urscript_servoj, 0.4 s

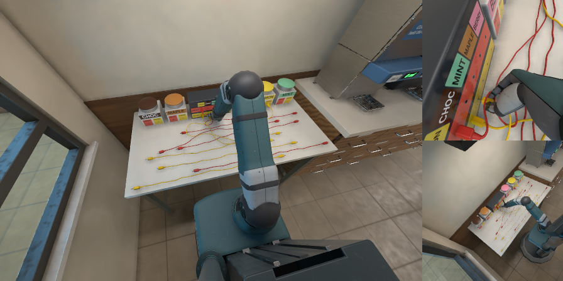R joints 0 43 104 1 116, 691 20 35, 65 54 -54, 1 -72 -70, 1, tips 14 35 124, 16 58 126, 7 45 62. Torso joints 612. Base. Head -12 55. Camera 10 158 733, 56 -12 -82, -21 -98 0
servoj([0.0057, 0.7559, 1.8096, 0.0218, 2.0253])
rq_move(251)
set_thumb([0.014, 0.035, 0.124])
set_index([0.016, 0.058, 0.126])
set_middle([0.007, 0.045, 0.062])
set_torso([0.612])
set_base([0.000, 0.000, 0.0000])
set_head([-0.2106, 0.9589])

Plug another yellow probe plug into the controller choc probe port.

servoj([0.0032, 0.7745, 1.7299, 0.1391, 2.0528])
rq_move(255)
set_thumb([0.018, 0.062, 0.113])
set_index([0.021, 0.032, 0.114])
set_base([0.000, 0.000, 0.0004])
set_head([-0.2080, 0.9575])
